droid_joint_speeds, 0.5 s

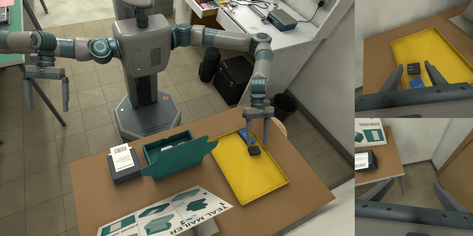R joints 60 108 -19 143 -90 90 65, 380 -513 199, 62 -29 -73, -41 -91 1, 128. L joints 103 52 -98 96 -106 53 36, 797 299 78, 68 -19 -71, -27 -96 0, 69. Torso joints 473. Base. Camera 1040 -271 897, -50 28 -82, 39 92 7

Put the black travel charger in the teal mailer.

[0.00, 0.00, 0.00, 0.00, 0.00, 0.00, 0.00, 0.00, -0.02, 0.00, 0.00, 0.00, -0.01, -0.03, 0.00, 0.46, 0.000, 0.000, 0.000, 0.000]
